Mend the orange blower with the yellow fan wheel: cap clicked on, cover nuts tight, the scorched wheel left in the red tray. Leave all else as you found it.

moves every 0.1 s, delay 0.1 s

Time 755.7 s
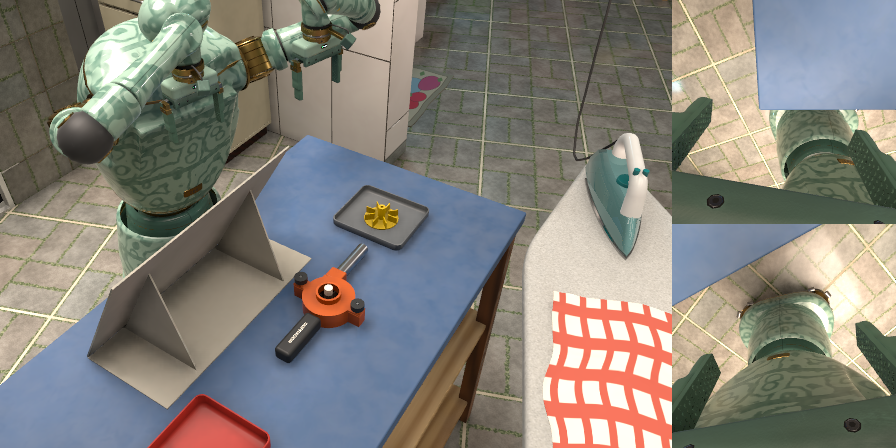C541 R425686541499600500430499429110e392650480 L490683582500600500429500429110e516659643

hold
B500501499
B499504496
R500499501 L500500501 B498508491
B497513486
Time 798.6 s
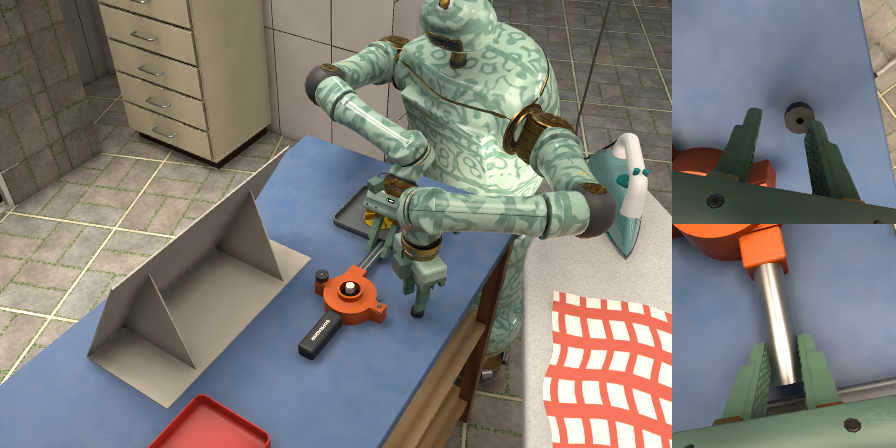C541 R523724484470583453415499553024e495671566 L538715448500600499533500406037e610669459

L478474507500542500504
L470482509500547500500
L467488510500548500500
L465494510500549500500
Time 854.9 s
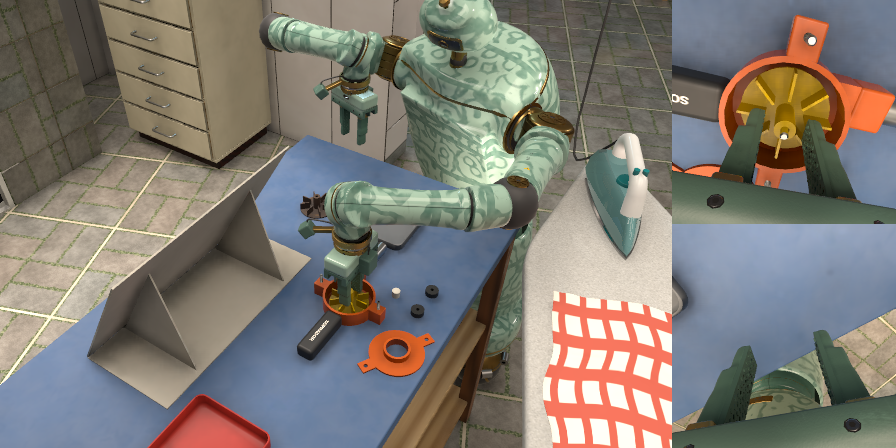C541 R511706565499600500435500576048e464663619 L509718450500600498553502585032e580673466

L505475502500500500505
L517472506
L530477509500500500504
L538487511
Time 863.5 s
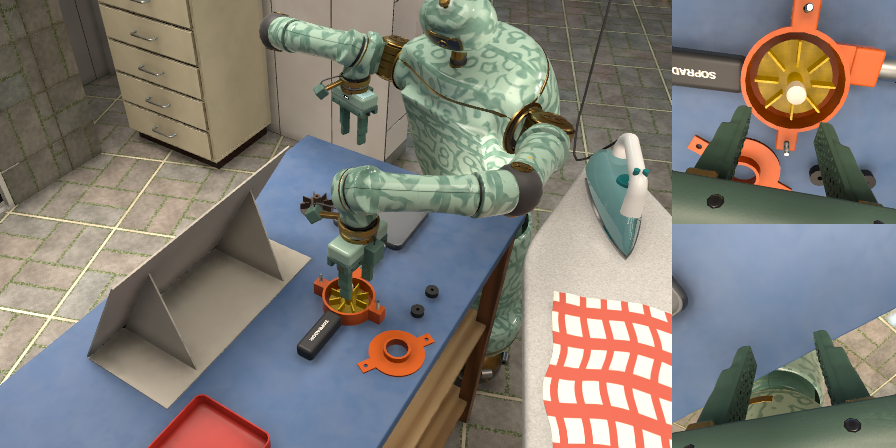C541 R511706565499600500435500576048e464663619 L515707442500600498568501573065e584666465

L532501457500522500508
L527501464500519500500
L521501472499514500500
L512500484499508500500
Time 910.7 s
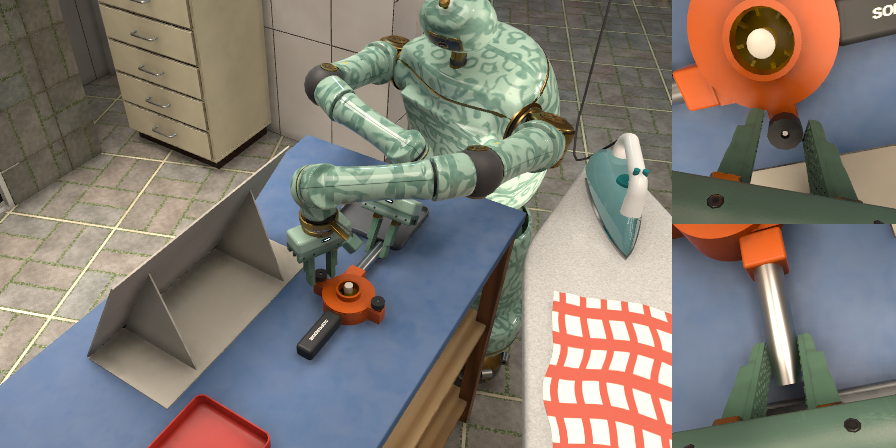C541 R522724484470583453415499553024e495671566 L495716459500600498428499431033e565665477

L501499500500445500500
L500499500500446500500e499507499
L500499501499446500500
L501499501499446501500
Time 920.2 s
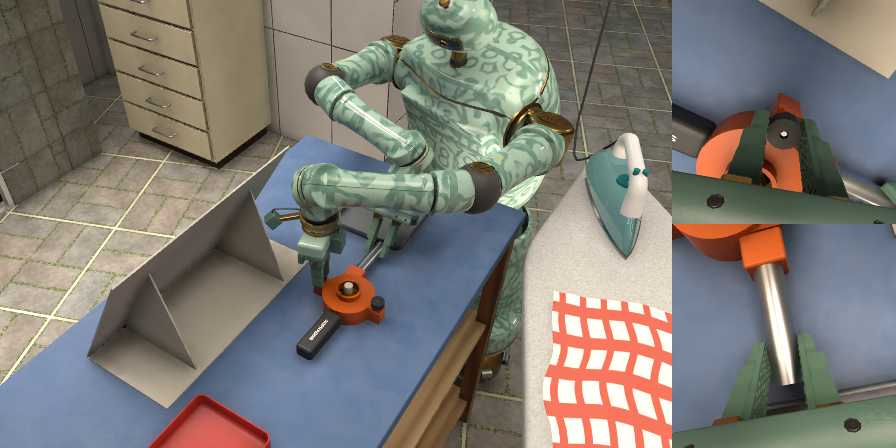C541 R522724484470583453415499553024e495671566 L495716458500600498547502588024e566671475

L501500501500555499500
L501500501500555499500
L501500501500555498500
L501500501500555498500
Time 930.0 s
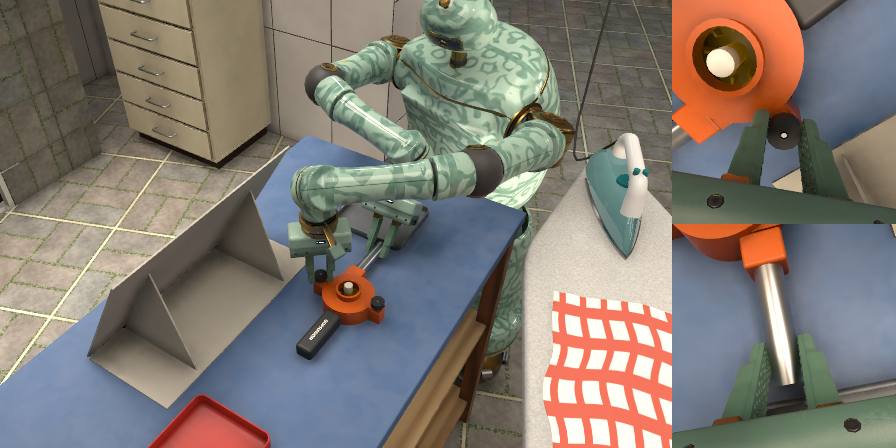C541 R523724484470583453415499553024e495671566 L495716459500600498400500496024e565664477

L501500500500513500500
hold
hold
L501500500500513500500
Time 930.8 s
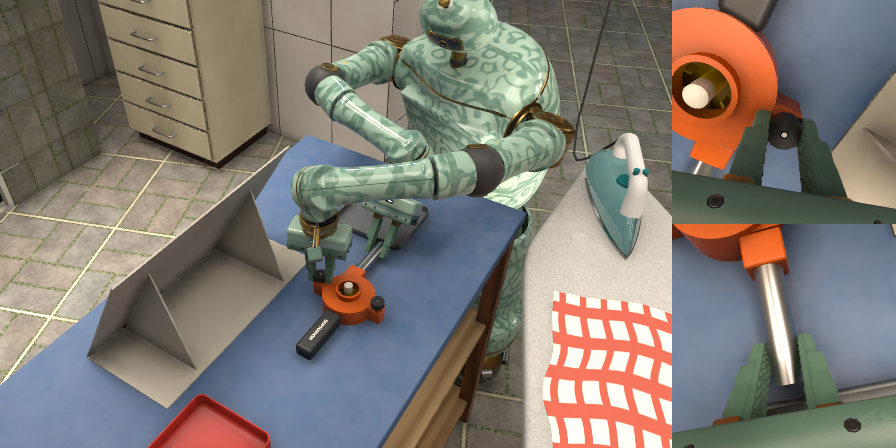C541 R523724484470583453415500553024e495671566 L495716459500600499404501530023e565664477

hold
L501500500500514500500
L501500500500525499500
L501500500500520499500
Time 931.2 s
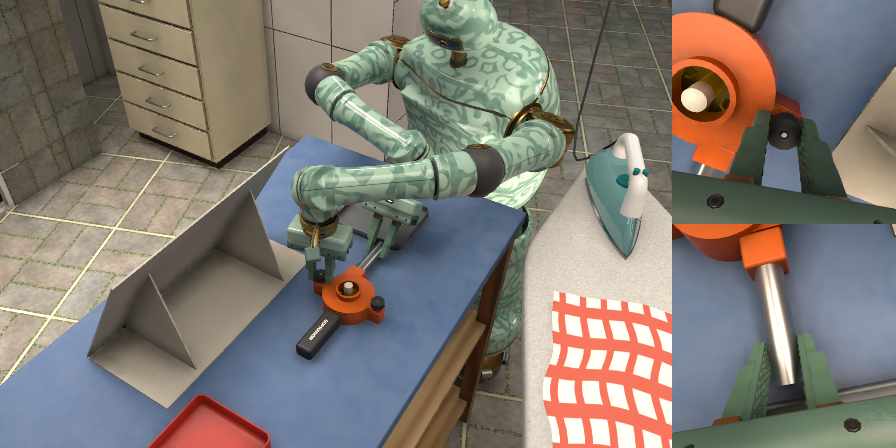C541 R523724484470583453415500553024e495671566 L495716459500600499409500541023e565664477

hold
L501500501499503500500
hold
hold
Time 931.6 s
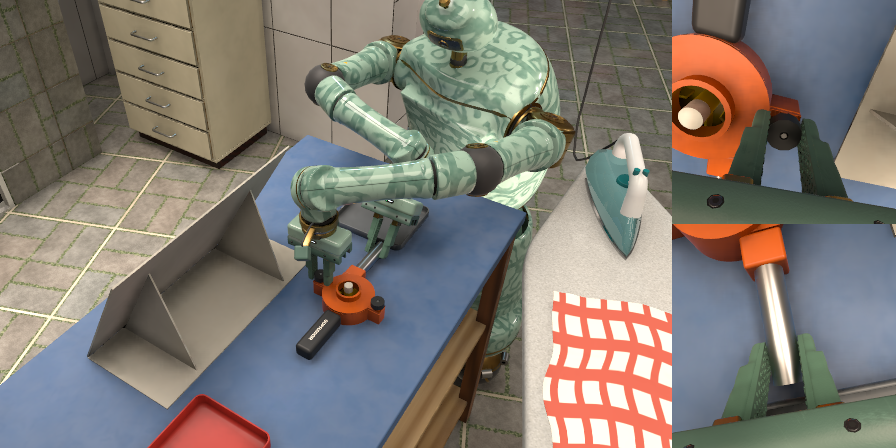C541 R523724484470583453415500553024e495671566 L495716459500600498414501551024e566664477

L501500501500506499500
L501500501500511499500
L501500501500509500500
hold
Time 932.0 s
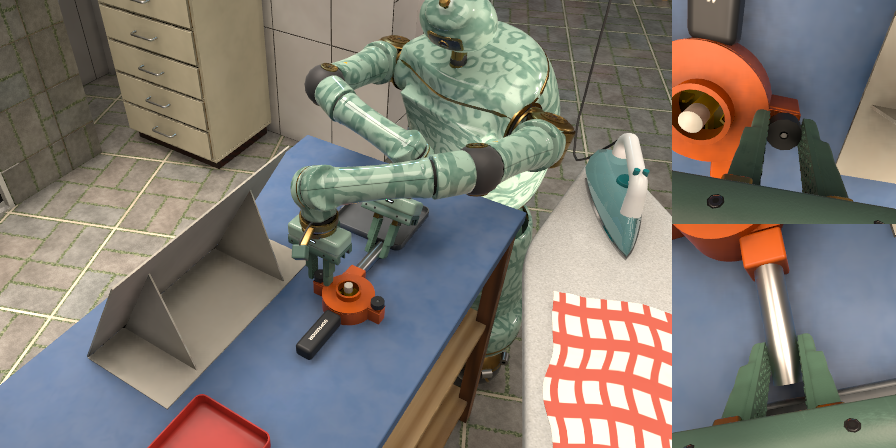C541 R523724484470583453415500553024e495671566 L495716459500600498419501558024e565664477

hold
R500499500500500500524 L501500500500501500512
hold
R501500501
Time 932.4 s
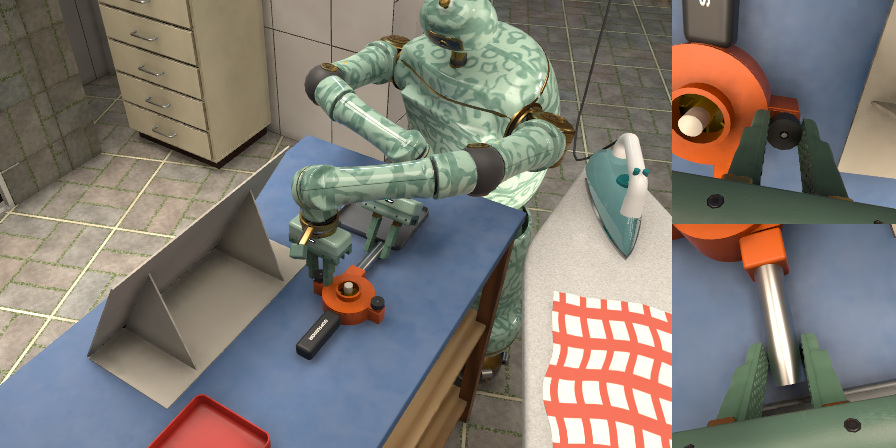C541 R522724484470583453415500553048e495671566 L495716459500600498420501559036e566664477

L500499501
hold
hold
hold
R501483501501500499500 L501491500500493500500
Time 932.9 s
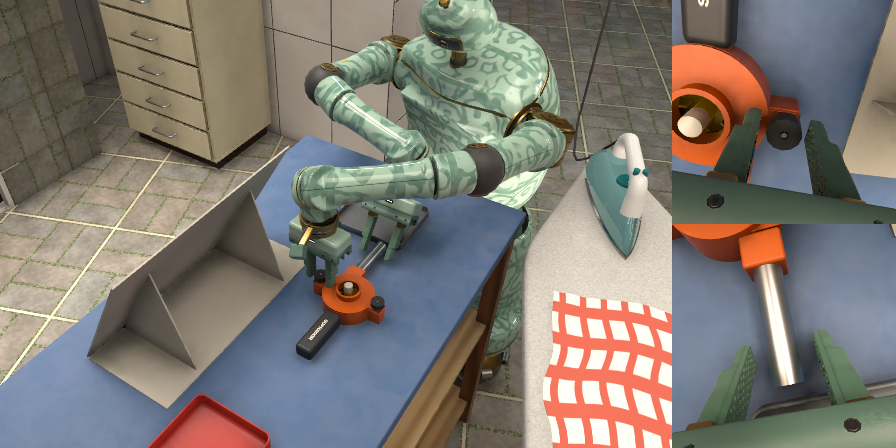C541 R522724484470583453415500553048e495671566 L495716459500600498420501560036e566664477

R499466504502501498500 L502482500500485500504
R490461515506502495500 L512471501500482500500
R480467527511503491500e485482518 L524467502500482500505
R472479536513504489500e477490523 L539473502500482500500
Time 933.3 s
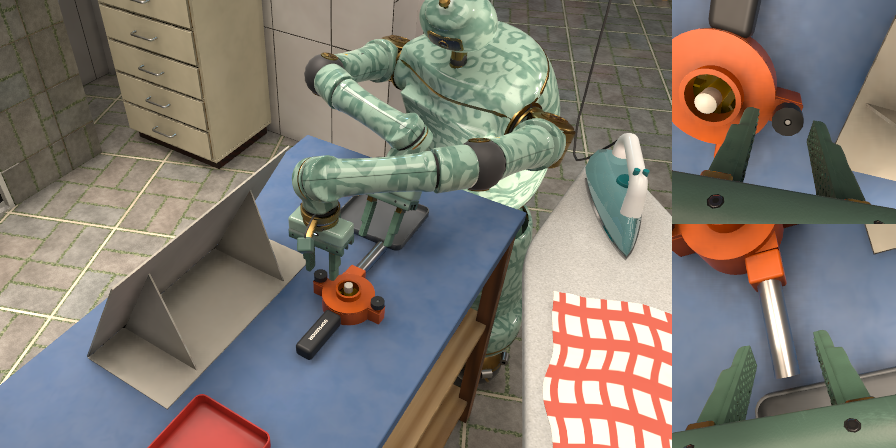C541 R518710489475589461417501555048e492662571 L500706459500600498408501539045e570657476

R468491542514505489497 L551483502500481500506e555489473
R466499544514505489500 L557491502500481500500
R465502545515505489500 L558495502500480500505
R465502545515505490500 L558497503500481499500
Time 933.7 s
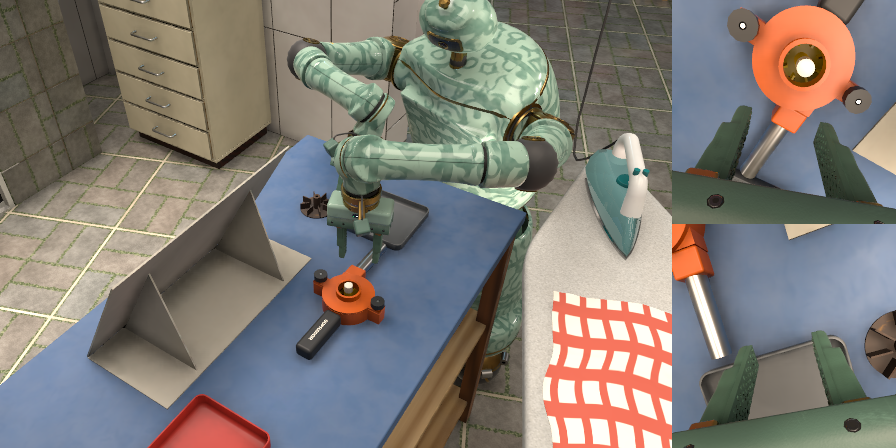C541 R506708504486597478420503560045e480661583 L519702460499600498401500516056e594654466

R467502543514505491500 L557497503501481499503
R472502537512505492500 L549498502501484499500
R478501529510504494500 L539499502501487499500
R487501517506502497500 L523499502501492499500
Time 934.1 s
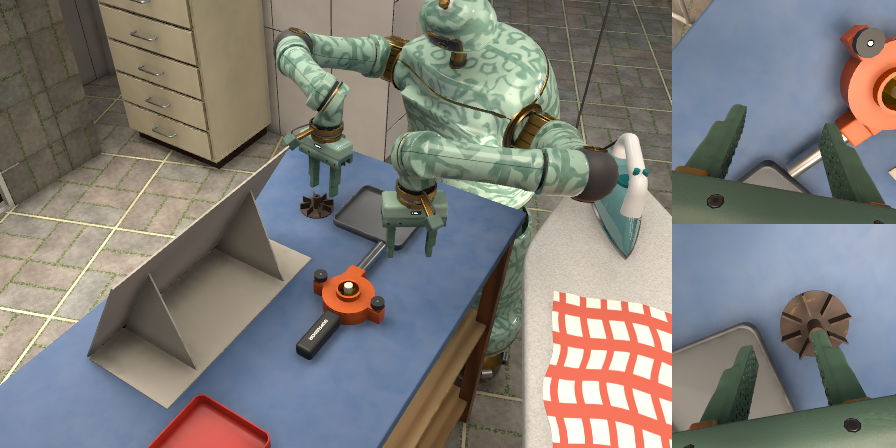C541 R493709521498600496425501566045e474660593 L540701461500600498400499491059e614656463

L509499501
R499500501501500500500
hold
hold
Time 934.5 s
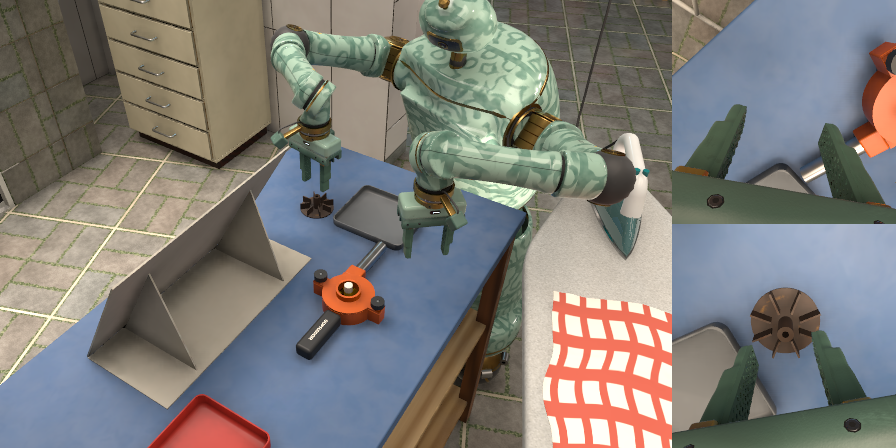C541 R490709523500600500425500567045e474660593 L544701461500600499401500486059e616657463

R501513503500500500488
R502527504
R502530502
R501523501
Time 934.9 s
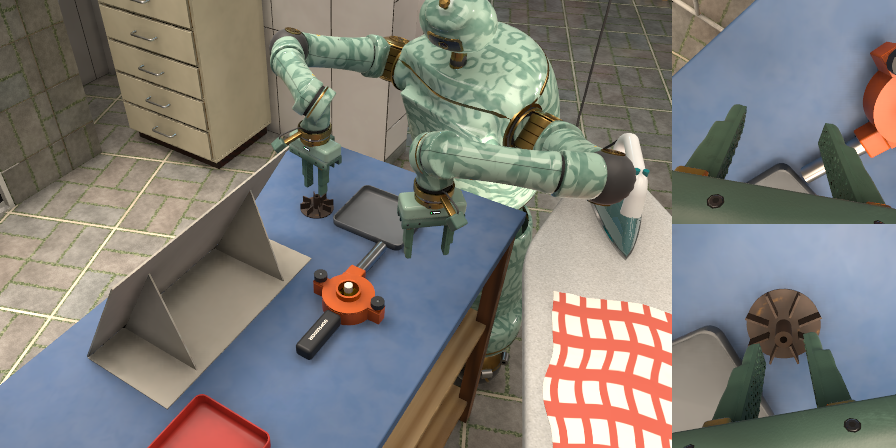C541 R491716524500600500425500567033e472665594 L544701461501600499401500486059e616657463

R500512501
R500504501
hold
R501500500500500500467
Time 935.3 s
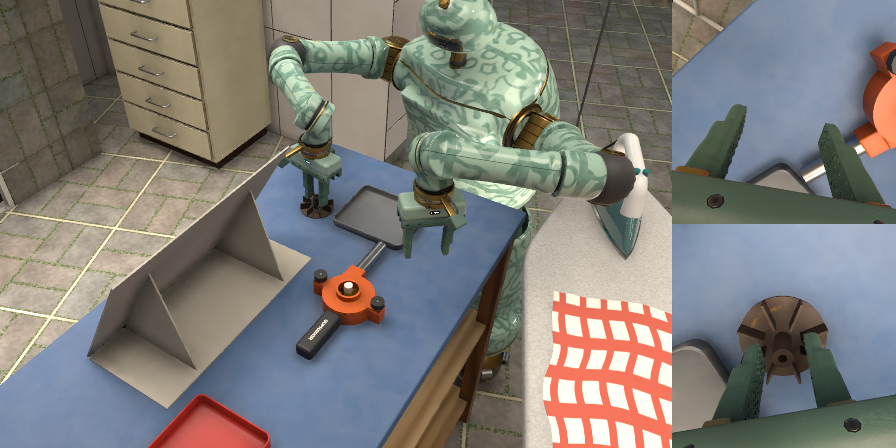C541 R491721524500600500425500567033e471667594 L544701461500600499401500486059e616656463

hold
hold
hold
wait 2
R500484501500502500500
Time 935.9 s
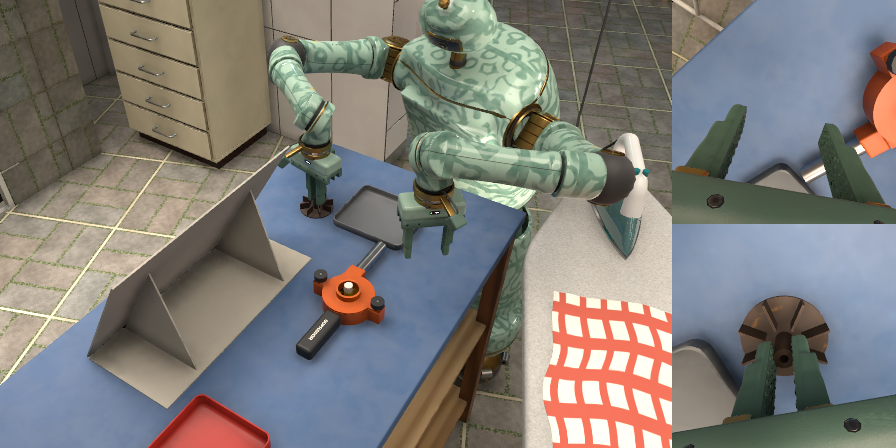C541 R491721524500600500425500567015e471667594 L544701461501600499401500486059e616657463

R500468502500505500500e504485502
R497455508500514500500
R493452516500523500500
R489452524500528500500
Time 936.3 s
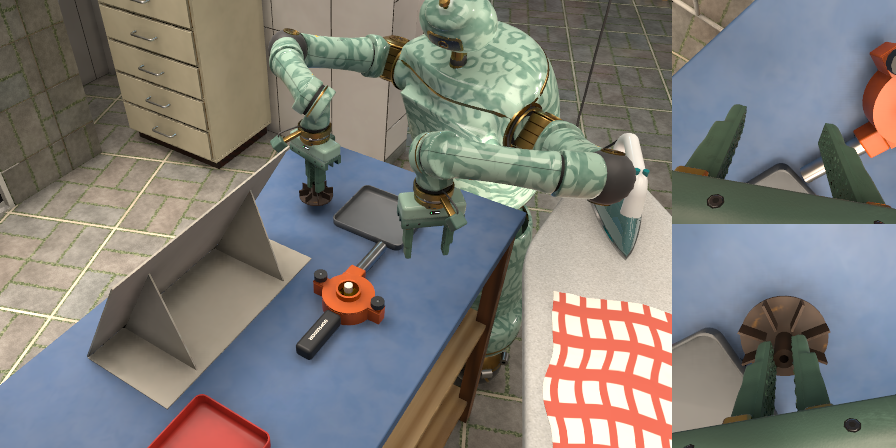C541 R490707526500600500436500577015e472659597 L544701461500600499401500486059e616656463

R486455529500529500500
R484459533500529500500 L501499501
R482461536501529500500
R482462538501529500500
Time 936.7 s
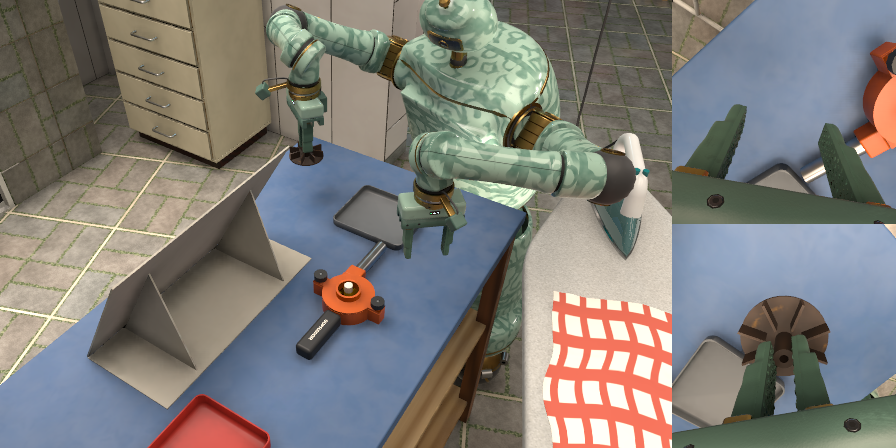C541 R483689538499600499473500596015e472649610 L544701461501600499401500486059e616656463

R482462538500529500500
R482463537500528500500
R482465535501527500500
R484469531501524500500
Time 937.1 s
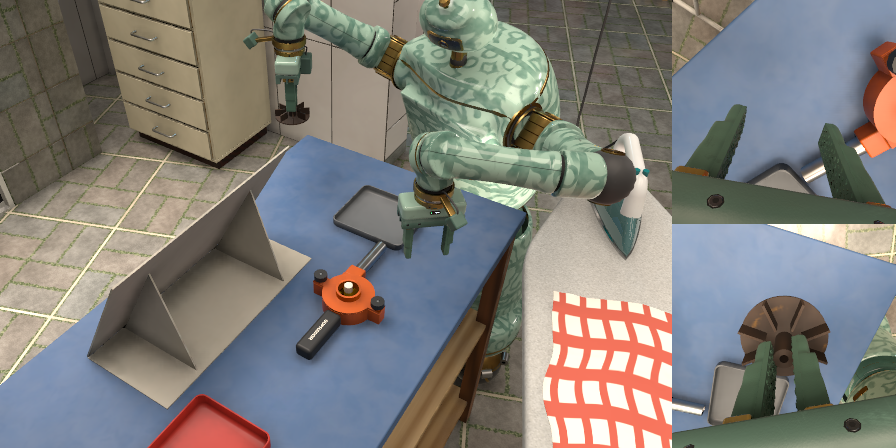C541 R475673554500600500515500599015e474642623 L544701461500600499401500486059e616656463

R488476525500519500500
R493486515500511500500
hold
hold
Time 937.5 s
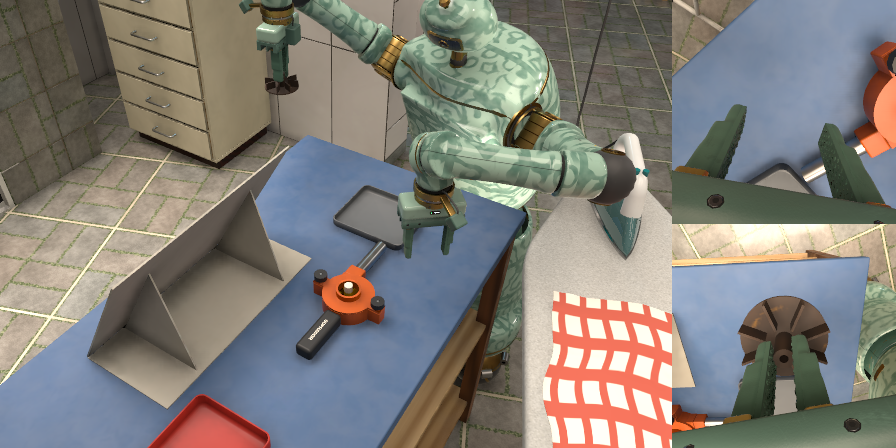C541 R470665562500600500537500593015e476638629 L544701461501600499401500486059e616656463

hold
hold
R501494501500500501500e502495500 L501494501499500501500e501498500
R502487502e508485502 L502487501e502491502
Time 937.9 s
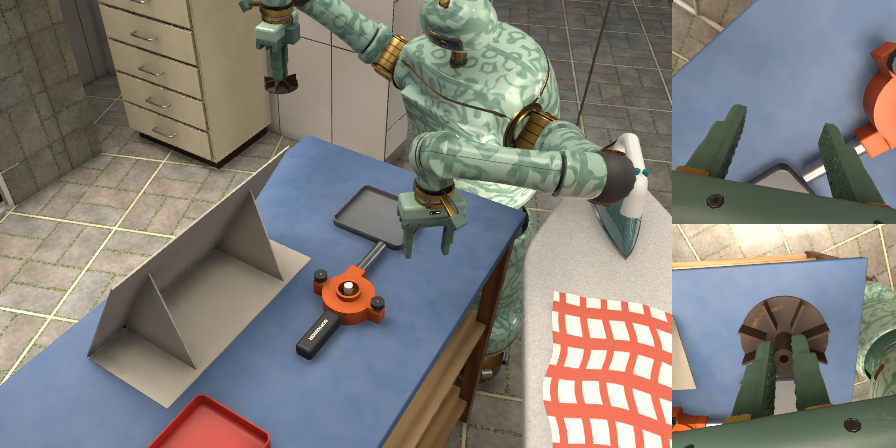C541 R470665562500600500537500593015e476638628 L544701461500600499401500486059e616656463

R503479502e513475503 L502479501e502484505
R503474502e515470502 L502473502e500479506
R502471501e515469501 L501471501e500475507
R501473501e513471500 L501474501e500474507
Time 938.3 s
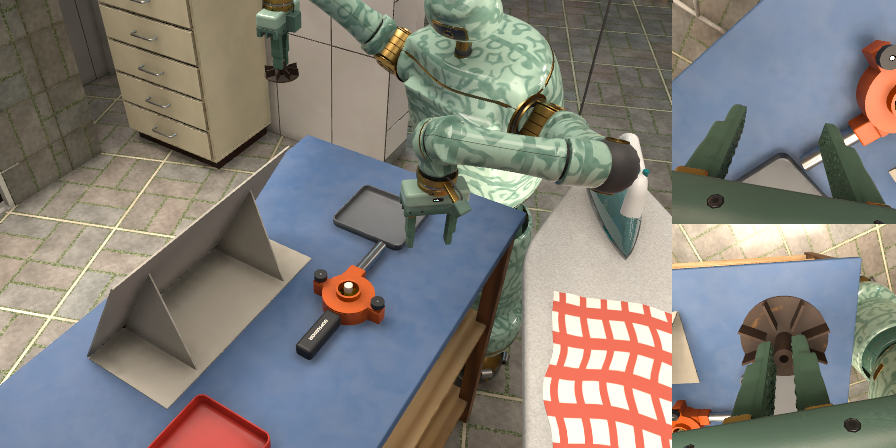C541 R471655563499600500537500593015e482626629 L544691461500600498401499486059e616647465

R500477501e511474501 L501478500e501476507
R500478500e510475500 L500478500e500477507
R500477500e510475499 L500477500e500476507
R500477500e510475499 L500477501e500476507
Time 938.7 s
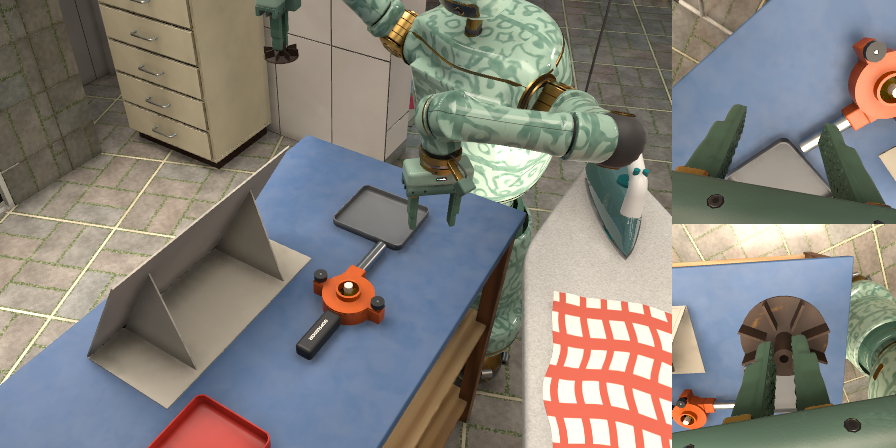C541 R471645563499600500537500593015e487614629 L545681461500600498401500486059e616637468

R500478500e510475499 L500478500e500476507
R499478500e510475498 L499478500e499476507
R499480499e509477498 L499481500e499477506
R499487499e506481498 L500486500500500500500e499481505
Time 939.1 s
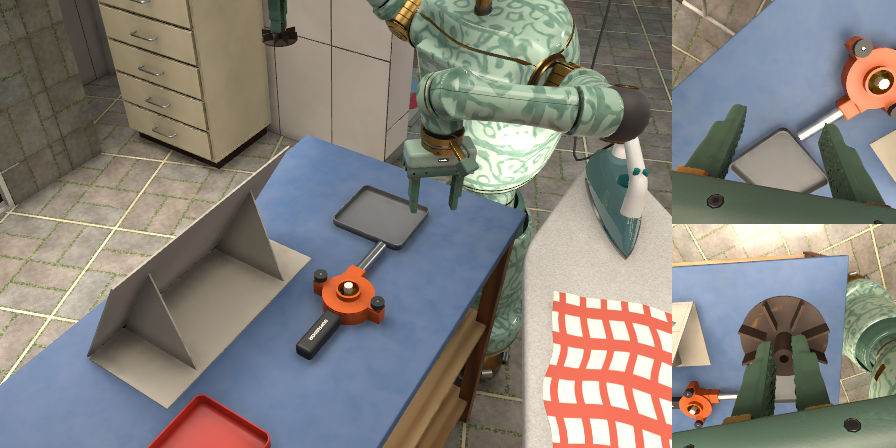C541 R471636563499600500537500593015e491604628 L544671461500600498401500486059e616627471

R499494499e503489499 L500494499e499490502
R499499499 L499499499
R499500500 L499501500500500500500
R500499501500500500500
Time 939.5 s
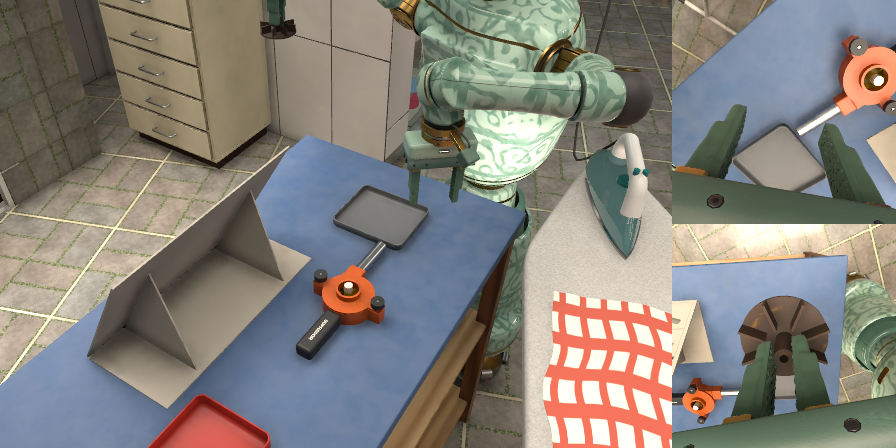C541 R470634562499600500537500593015e492601628 L544670461500600498401500486059e615624472

hold
hold
B500499501
B499496504
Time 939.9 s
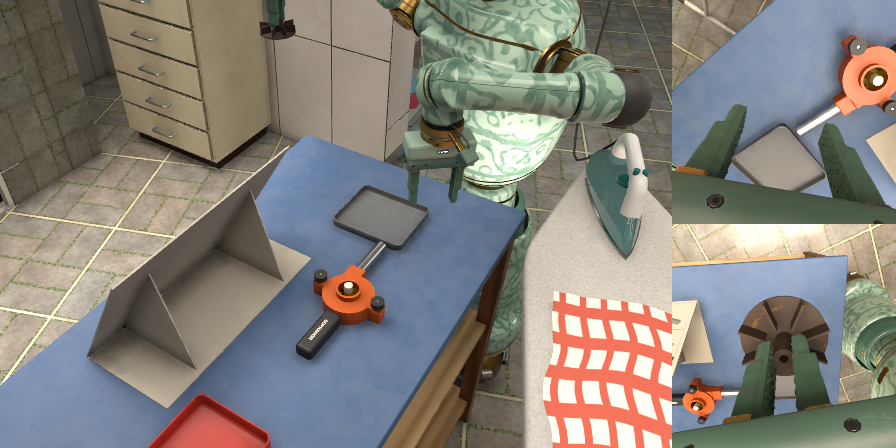C541 R470634562499600500537500593015e492601628 L544669461500600498401500486059e615624472

B499493508
L501498501 B498490511
B498486515
B498482519
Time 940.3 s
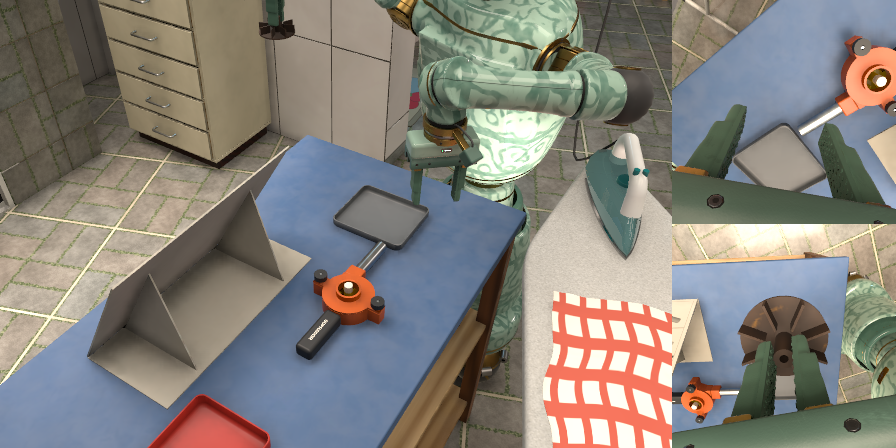C541 R470634561499600500534500594015e489601628 L547669463500600498402500483059e618624476

R500499501 B497479523
B496476526
B496473529
B496469533
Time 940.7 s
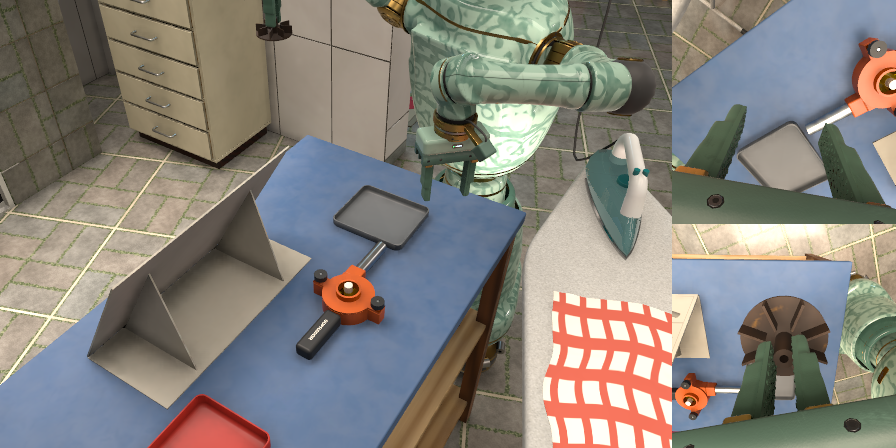C541 R468634560499600500528500596015e482601627 L552669466500600498403500476059e622624486

B496466536
B495464539
B495460543
B495457546
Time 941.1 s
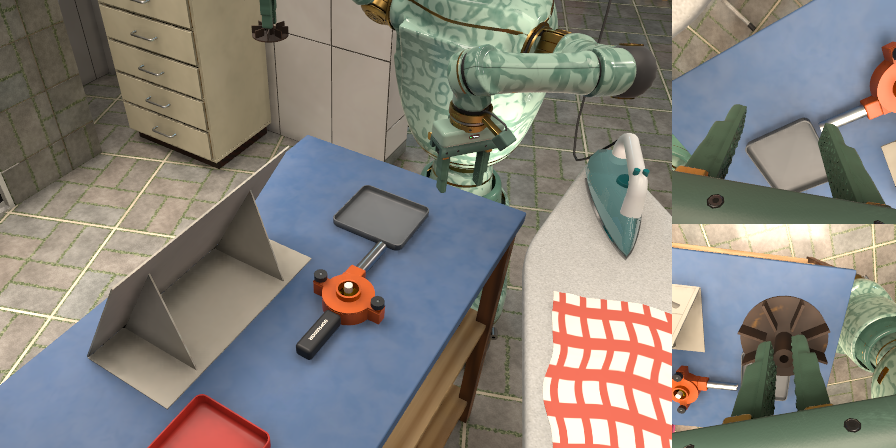C541 R466634558499600500517500598015e473601626 L559669474501600498406500466059e628624501

B495455549
B494453551
B494450554
B494447557
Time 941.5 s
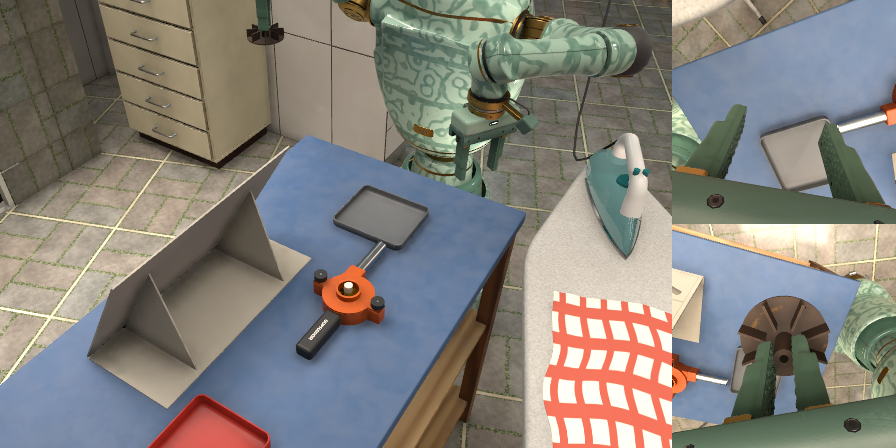C541 R464634554499600500503500600015e460601623 L569669485501600498412500453059e632624523

B494445559
B494444560
B494442562
B494439565
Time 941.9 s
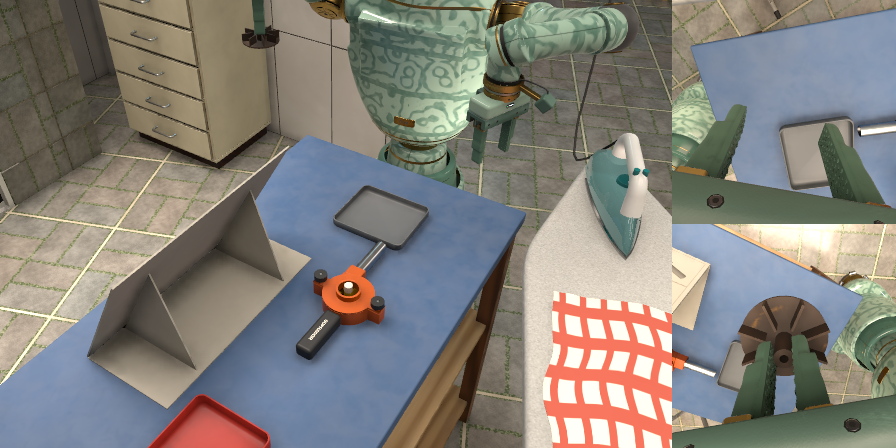C541 R462634550499600500485500599015e446601616 L577669500501600498422500438059e633624549

B494438566
B493437568
B493436570
B494435570
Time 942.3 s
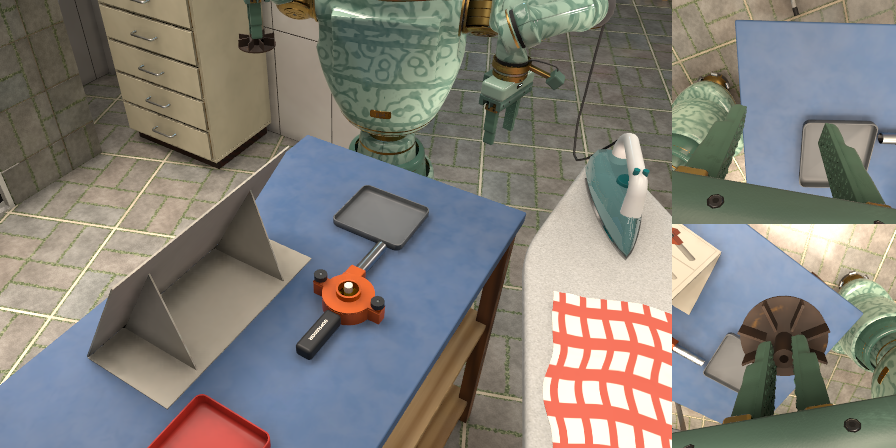C541 R461634544499600500466500594015e432601606 L584669518501600499435500424059e629624577

B494434570
B493433571
B493432572
B494433573
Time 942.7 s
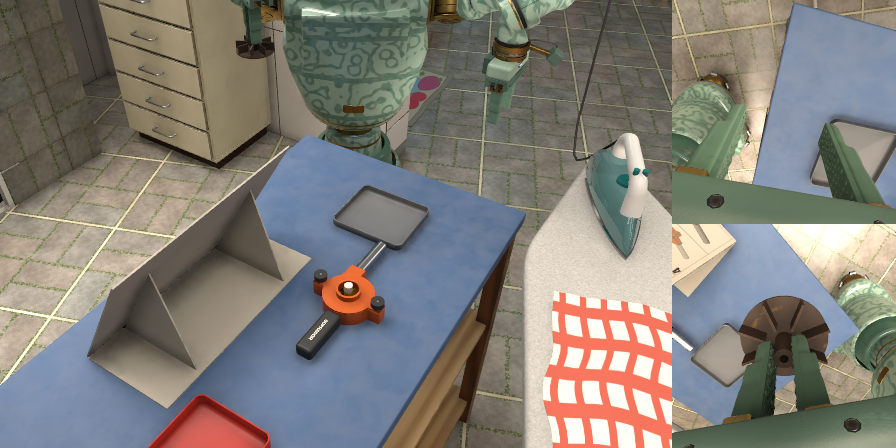C541 R461634539499600500447500585015e419601593 L586669538502600499453500412059e618624606

B494432573
B493433572
B493432573
B493432572
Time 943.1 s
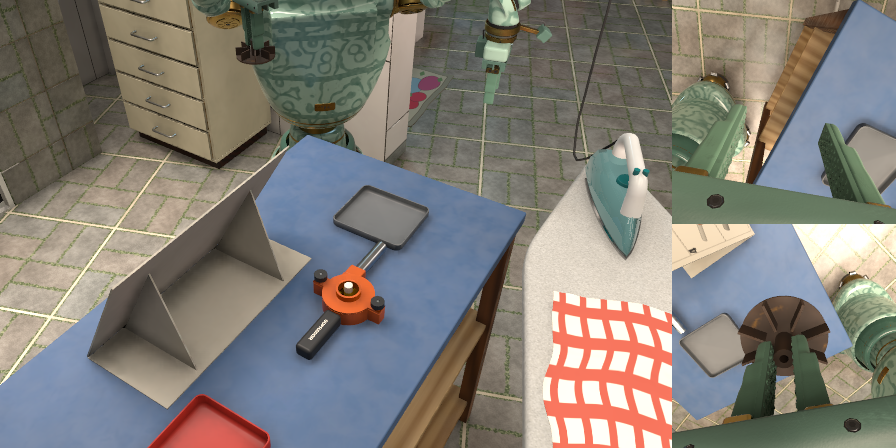C541 R463633532499600499428500570015e410601577 L584669562502600499476500403059e601624632

B494434571
B494435571
B494436569
B493437567
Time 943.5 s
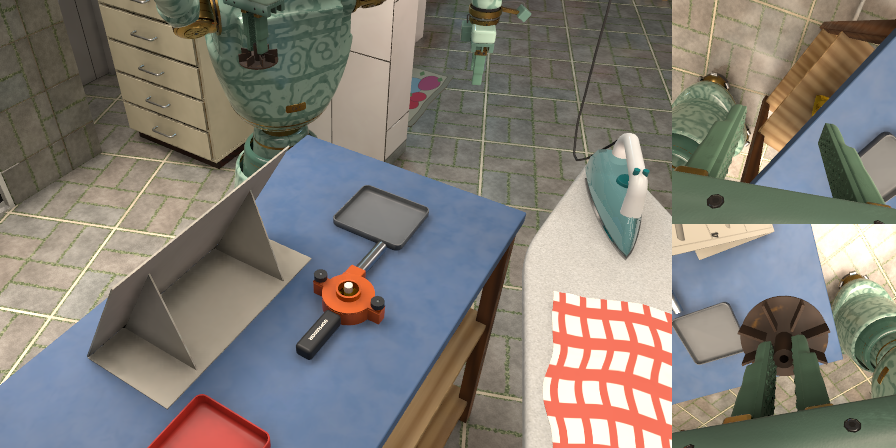C541 R465634527499600499417500555015e405601560 L579669579502600500494500400059e580624653

B493437567
B494439565
B494441563
B494443562
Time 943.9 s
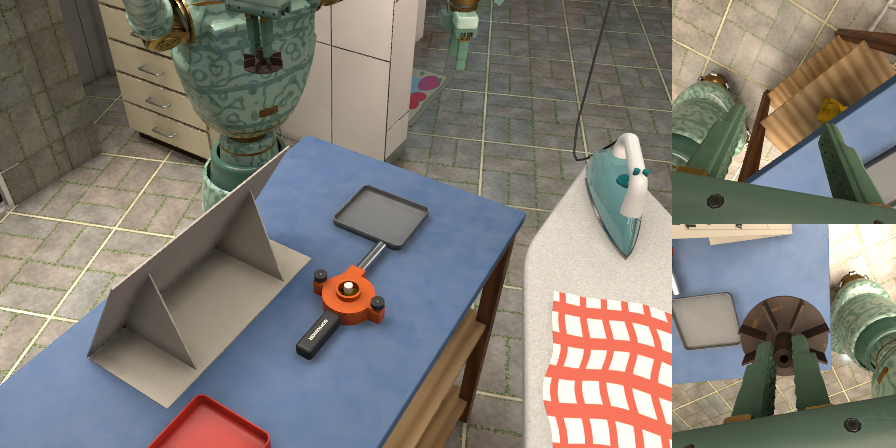C541 R468633523500600499408500538015e402601543 L570669596502600500513500401059e557624669

B494446559
B494447557
B494449555
B495451552
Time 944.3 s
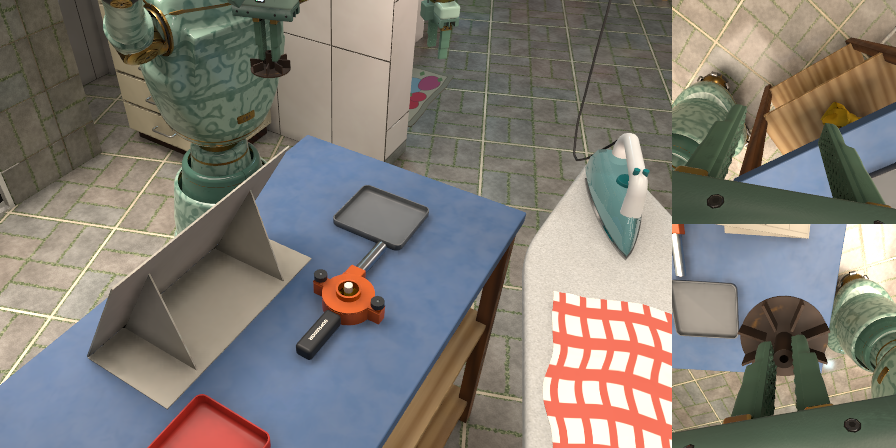C541 R471633520500600499402500522015e404601528 L559669609502600500530500405059e534624678

B495454550
B495457547
B495459543
B495462540
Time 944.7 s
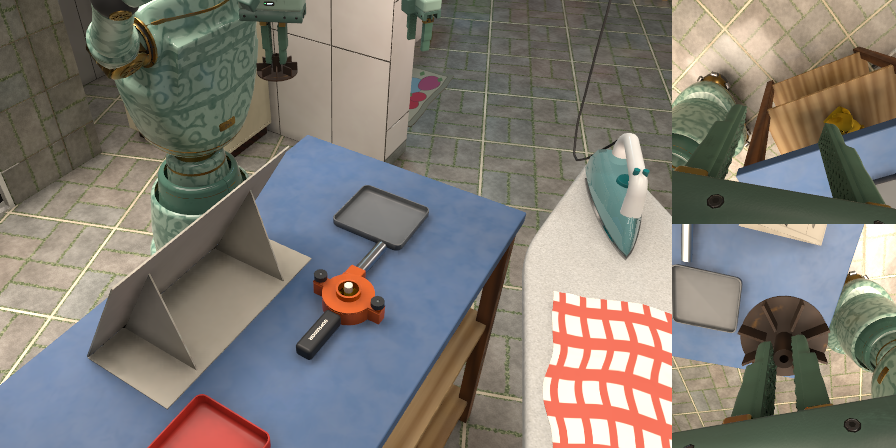C541 R475634517500600499400500507015e406601516 L549669618502600501544500410059e515624683

B495466537
B496469534
B496471531
B496474527
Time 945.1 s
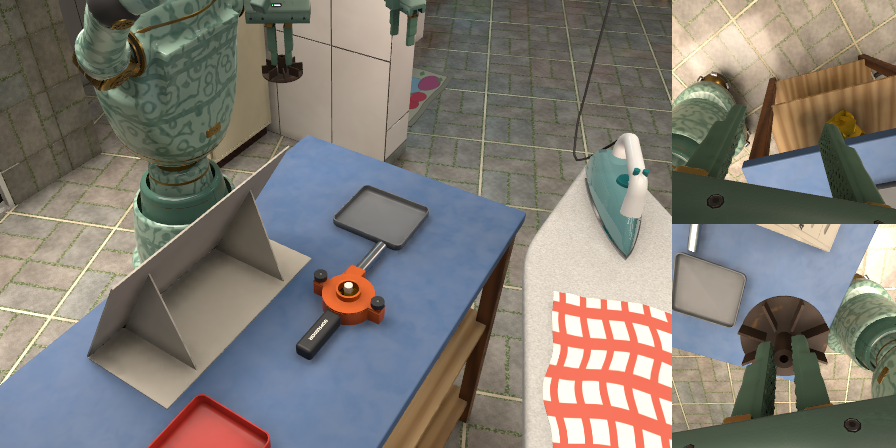C541 R477633516500600499400500496015e409601508 L540669624502600501553500415059e500624685

B497478524
B498482520
B498485516
B498488512
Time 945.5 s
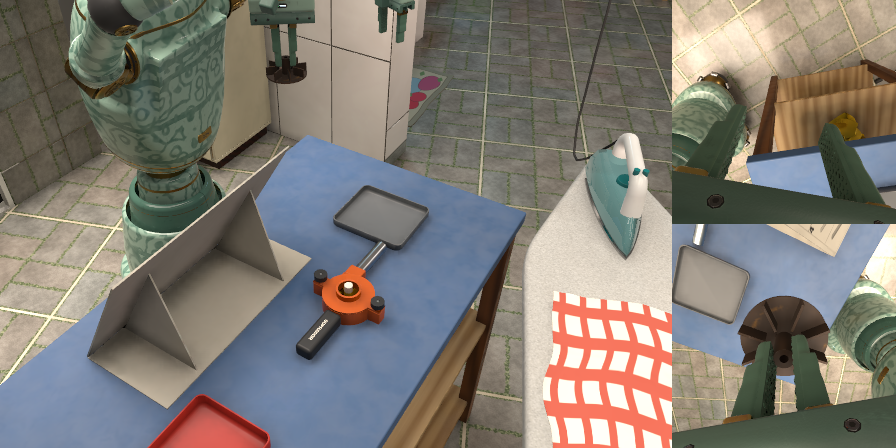C541 R479634515500600499401500489015e411601503 L534669628502600501559500419059e491624686

B498492509
B499495505
hold
hold
